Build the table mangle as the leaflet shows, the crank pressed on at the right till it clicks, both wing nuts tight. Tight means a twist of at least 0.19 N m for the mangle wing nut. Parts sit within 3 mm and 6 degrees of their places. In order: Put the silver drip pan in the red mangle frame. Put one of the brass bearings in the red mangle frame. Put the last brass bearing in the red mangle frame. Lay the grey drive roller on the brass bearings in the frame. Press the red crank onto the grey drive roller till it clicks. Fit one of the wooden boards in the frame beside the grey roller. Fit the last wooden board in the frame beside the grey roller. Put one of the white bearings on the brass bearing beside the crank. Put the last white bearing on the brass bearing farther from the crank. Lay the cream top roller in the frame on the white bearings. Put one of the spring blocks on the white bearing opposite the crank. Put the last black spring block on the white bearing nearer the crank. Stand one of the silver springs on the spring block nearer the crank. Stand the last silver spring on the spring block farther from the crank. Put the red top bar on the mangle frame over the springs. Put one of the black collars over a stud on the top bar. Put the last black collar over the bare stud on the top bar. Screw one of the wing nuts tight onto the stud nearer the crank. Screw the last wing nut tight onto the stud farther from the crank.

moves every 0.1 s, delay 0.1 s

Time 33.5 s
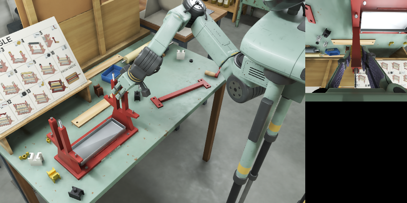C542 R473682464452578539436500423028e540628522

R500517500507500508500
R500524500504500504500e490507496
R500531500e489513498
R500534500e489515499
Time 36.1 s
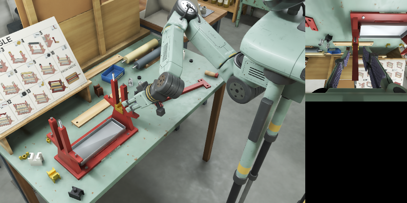C542 R486684451446572544436500423038e531626512

R479472475500501499500e484492476
R467473475
R461474475499501499500
R457474474499501500500
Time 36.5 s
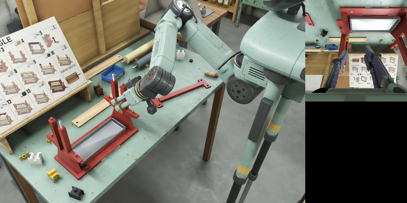C542 R474673440448573545435501424048e524622501

R456474473499501500500
R457474474
R457474475499501500500
R456473474e484501461
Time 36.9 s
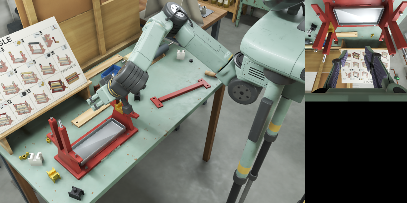C542 R456661429450574545433501426048e518620486

R456474473499500500500
R457476474500500500500
R458479474500501501500
R460489473499501501500
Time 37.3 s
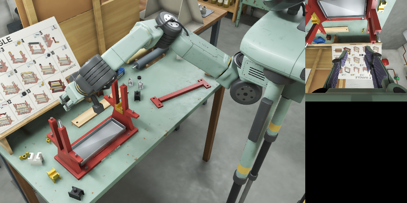C542 R438651417453575545432501427048e513621466

R462502471
R467518471500500501500
R470529471500500501500
R474538473
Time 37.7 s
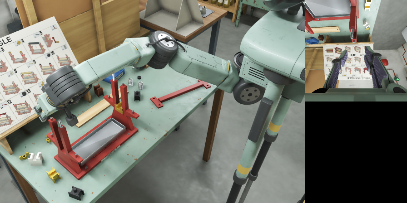C542 R424657405454577545431501428048e509629445

R479543477500500501500
R485547484
R490552490
R495556496
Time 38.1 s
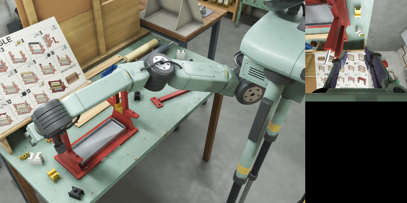C542 R418676397454576545430501428048e507641435

R498558499
R500557500
R500556500
R500550501499500499500
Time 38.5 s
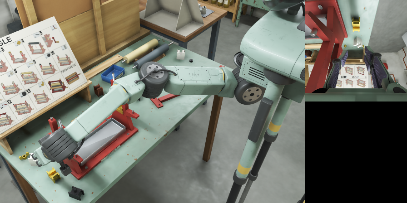C542 R417700397453576545431500428048e503651439

R500544500
R500530500
R501520499
R501508500
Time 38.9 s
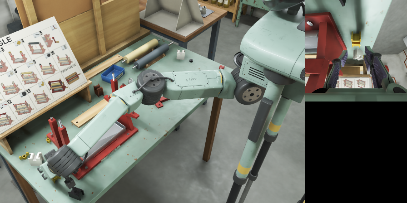C542 R417714397454577545430501428048e502657439

R500502500
hold
hold
R500505499
R501511499
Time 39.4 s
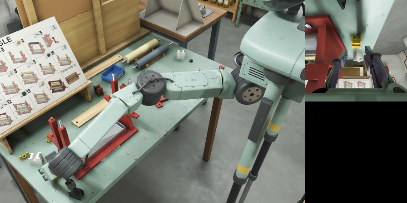C542 R417715397454577545431500428048e502658439

R501519499500500501500
R500521500
R500517500
R500509500
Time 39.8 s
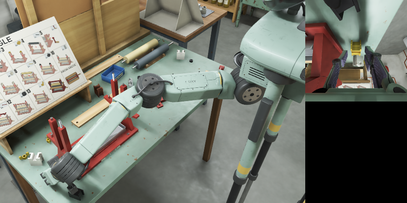C542 R417723397454576545431500428048e502662439

R500504500
hold
hold
R500500500500499500476
